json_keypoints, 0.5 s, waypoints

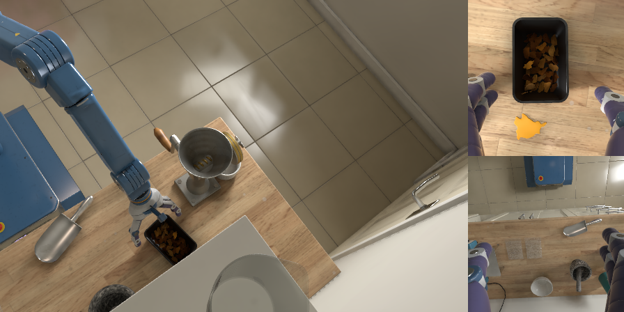R 458 -52 496, -4 0 -100, 1 100 0, 126, tips 0 -75 146, 12 74 147, -12 74 147. L 731 348 88, 40 5 -92, 11 -99 0, 118, tips 0 68 146, 12 -67 147, -12 -67 147. Camera 982 189 1370, -21 33 -92, 60 79 15
{"right": {"points": [462.5, -52.4, 615.9, 457.3, -125.1, 495.8, 458.2, 21.0, 496.2], "thumb": [0.0, -74.9, 145.6], "index": [11.5, 73.6, 146.7], "middle": [-11.5, 73.6, 146.7]}, "left": {"points": [683.2, 342.2, 197.6, 738.8, 278.8, 87.7, 723.6, 416.4, 87.9], "thumb": [0.0, 68.3, 145.6], "index": [11.5, -67.2, 146.8], "middle": [-11.5, -67.2, 146.8]}}

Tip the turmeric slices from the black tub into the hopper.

{"right": {"points": [462.6, -52.1, 615.9, 457.5, -124.9, 495.8, 458.2, 21.2, 496.1]}, "left": {"points": [701.4, 349.4, 166.0, 760.4, 292.4, 56.6, 738.7, 421.9, 56.2], "thumb": [0.0, 63.8, 145.6], "index": [11.5, -64.7, 147.0], "middle": [-11.5, -64.7, 147.0]}}
